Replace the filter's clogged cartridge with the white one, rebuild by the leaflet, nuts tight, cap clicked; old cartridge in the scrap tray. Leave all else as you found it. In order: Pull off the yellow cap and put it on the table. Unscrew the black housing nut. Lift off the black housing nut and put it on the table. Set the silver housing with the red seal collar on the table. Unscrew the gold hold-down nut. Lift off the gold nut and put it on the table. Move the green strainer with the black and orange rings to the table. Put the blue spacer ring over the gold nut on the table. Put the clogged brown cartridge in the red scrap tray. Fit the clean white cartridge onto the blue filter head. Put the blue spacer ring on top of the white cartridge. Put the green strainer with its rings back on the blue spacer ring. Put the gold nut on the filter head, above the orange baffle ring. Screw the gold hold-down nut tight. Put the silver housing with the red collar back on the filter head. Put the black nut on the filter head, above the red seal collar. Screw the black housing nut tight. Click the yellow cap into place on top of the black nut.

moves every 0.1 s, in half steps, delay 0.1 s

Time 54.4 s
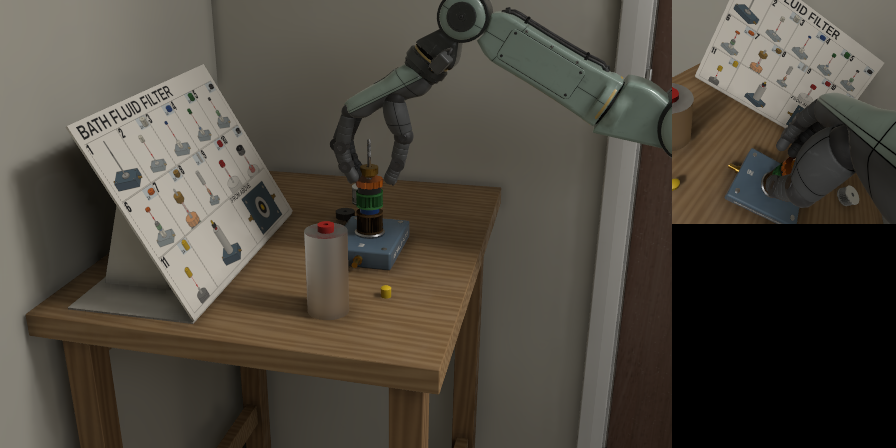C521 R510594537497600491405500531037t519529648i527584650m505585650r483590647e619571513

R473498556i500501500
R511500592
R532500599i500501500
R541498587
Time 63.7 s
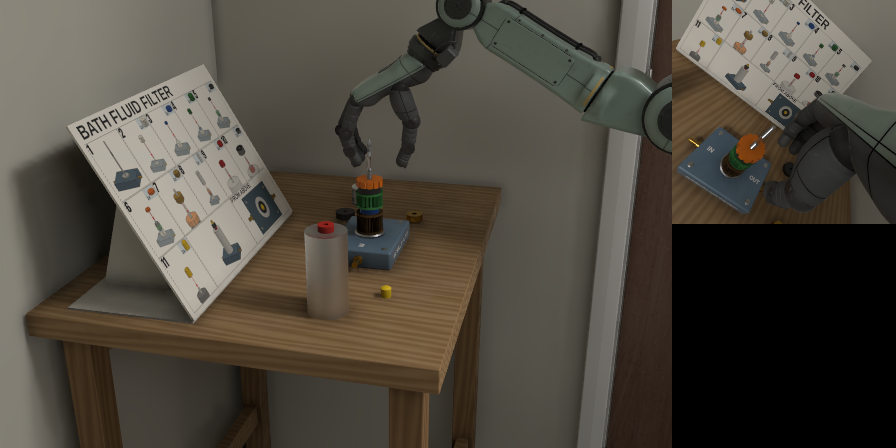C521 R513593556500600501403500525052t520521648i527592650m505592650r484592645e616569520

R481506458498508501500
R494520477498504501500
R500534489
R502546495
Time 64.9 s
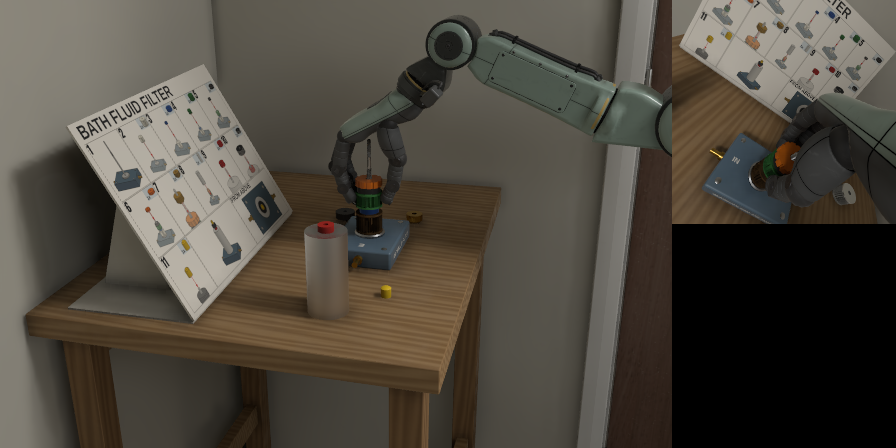C521 R510605548500600500405500530036t520528649i527583650m505583651r484582645e618570515

Rt500508498i500497499m500498498
Rt501517497i500494499m500497499
Rt501519496i500492498m500496499
R500494500t501517496m501495499
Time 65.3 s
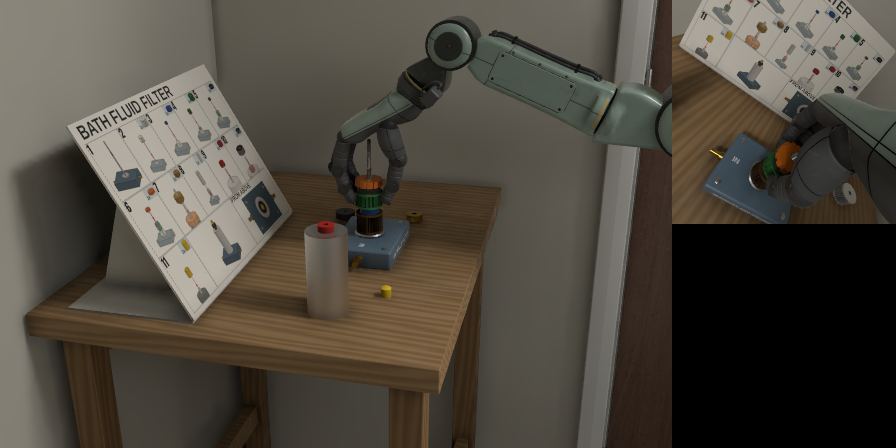C521 R510605548500600500405500530034t520529648i527583650m505582650r484579645e618570515

R500482500t501517496i500490497m501493498r500498500
R498464501
R498440501i499490498
R500420500
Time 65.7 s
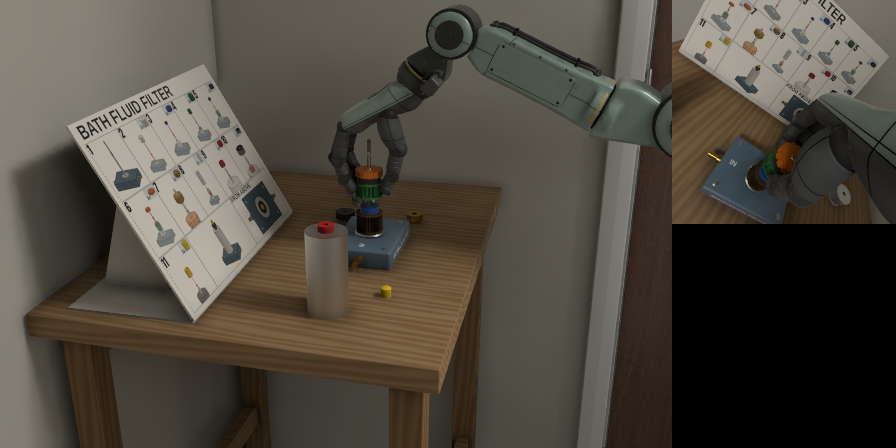C521 R510600548500600500405500530033t520530648i528582649m505582650r484577645e617570516

R500406500
R500406500
R498414501
R495434498
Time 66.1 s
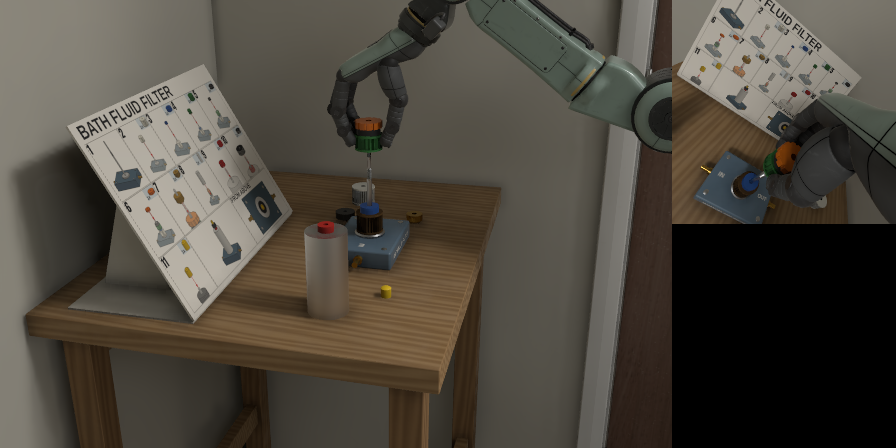C521 R510580548499600500405499530034t520530648i527582650m505582650r484576645e611567518

R488462491
R480492484
R467520473
R458544464
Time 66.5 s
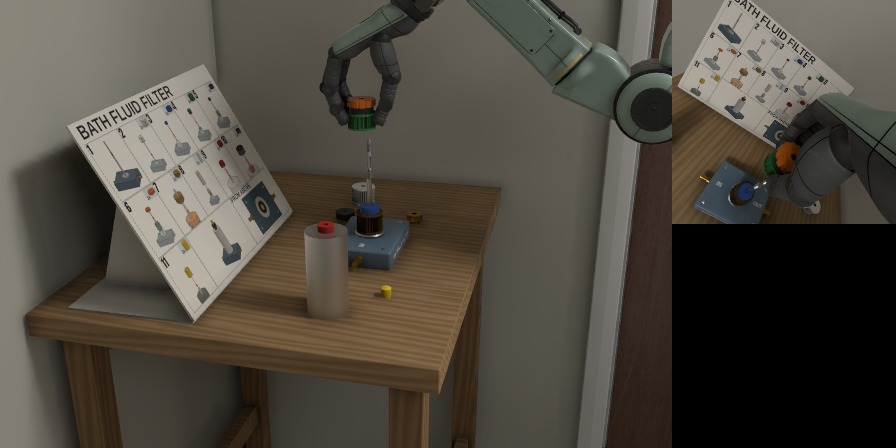C521 R506574545500600500405500530034t520530648i527582650m505582650r484576645e605565519

R452564460
R449576456
R449582456
R452584460501502502500
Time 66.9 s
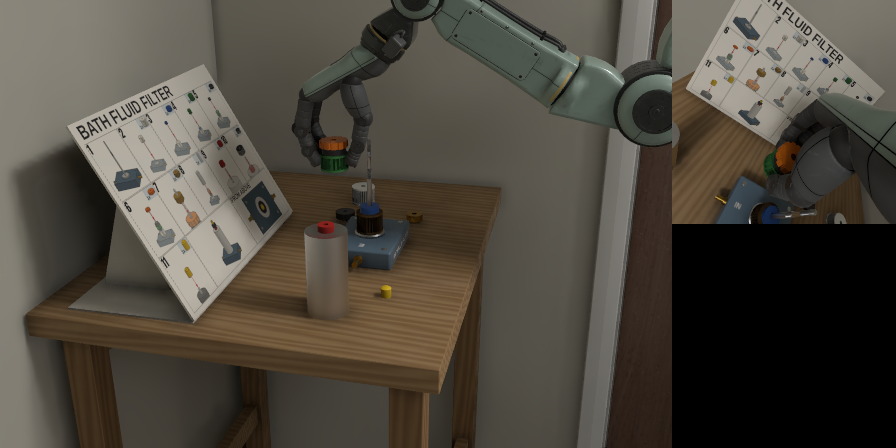C521 R496589536501600500405501530034t520530648i527582650m505582650r484576645e603564515

R455584461
R455584463
R456586465
R462584469
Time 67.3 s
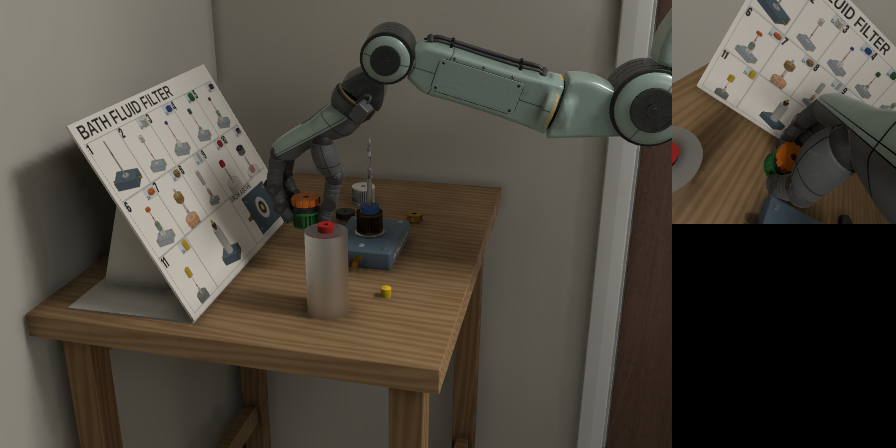C521 R485608528501600500405501531034t520530648i527582650m505582650r484576645e600563512

R472572476
R484556484t501510498i500494499m500496499
R494538494t500502500i500499500m500499500
R499520498t500499500i500501500m500501500r500501500
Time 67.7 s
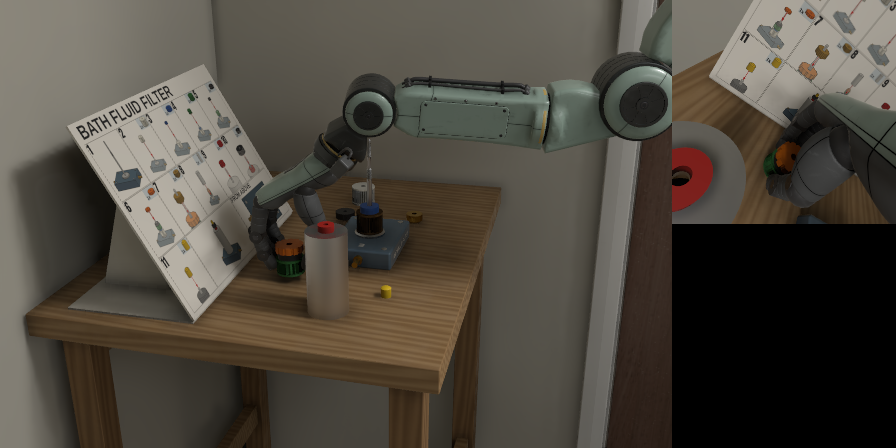C521 R480623523501600500405501531034t520529648i527583650m505583650r484576645e595560510

R500508500
Rt500500499i500501500m500501500r500502500
Rt500499500i500501500m500501500r500502500
Rt500496500i500504500m500504500r500504500
Rt500492501i500507500m500508500r500511500
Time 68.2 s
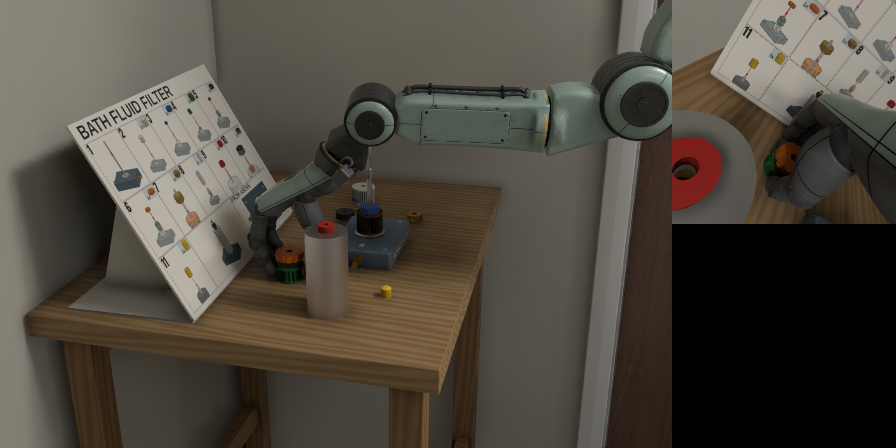C521 R480624523500600500405500531038t519527648i527584650m505584650r484578645e595560510

Rt500494500r500513500
Ri500504500
hold
hold
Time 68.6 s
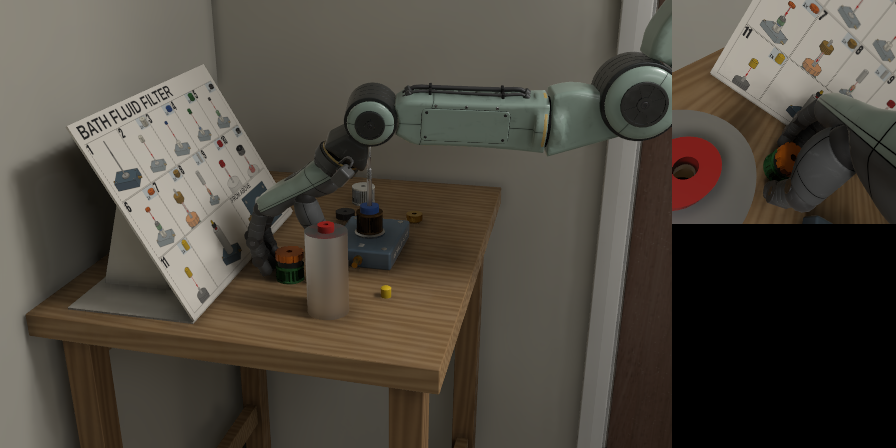C521 R480624523500600500405500531052t519520648i527591650m505592650r484591645e595560510

R500484500
R500464500
R500450500
R503444501
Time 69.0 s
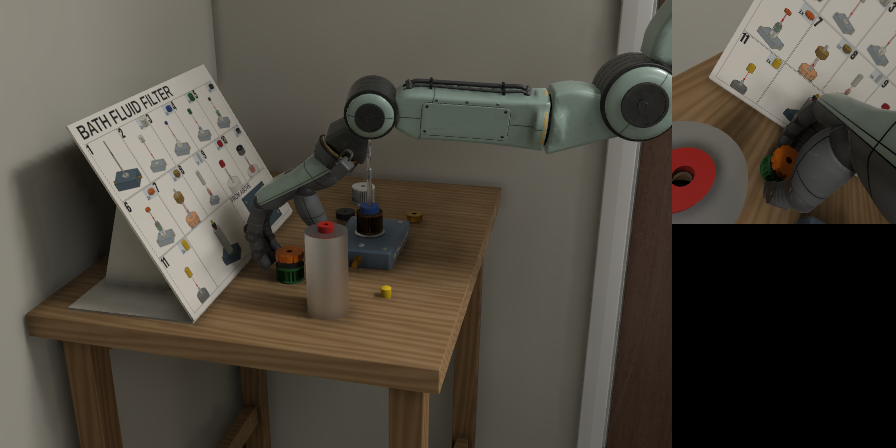C521 R480620523500600500405500531053t519520648i528592650m505592650r484592645e596561510

R506438504498500501500
R512436511496500499500
R519436517494500500500
R522438522492500503500
